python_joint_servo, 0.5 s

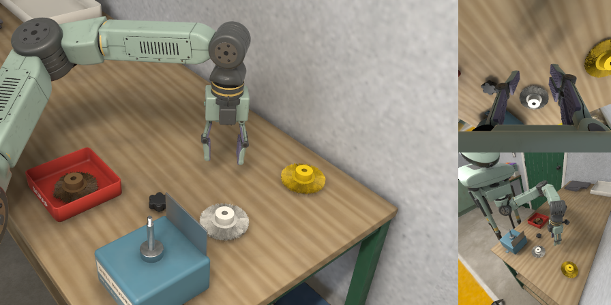R joints -60 109 82 96 70 96 -105, 724 84 931, -1 0 -100, 92 -39 -1, 56. Torso joints 592. Base. Camera 312 -715 1610, 37 70 -60, 90 -44 4
arm.servo_j([-1.052, 1.901, 1.437, 1.675, 1.220, 1.672, -1.834])
arm.gripper.move(0.056)
torso.move(0.592)
base.move(0.000, 0.000, 0.000)

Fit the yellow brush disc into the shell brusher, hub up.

arm.servo_j([-0.667, 1.876, 1.566, 1.158, 1.294, 1.698, -1.682])
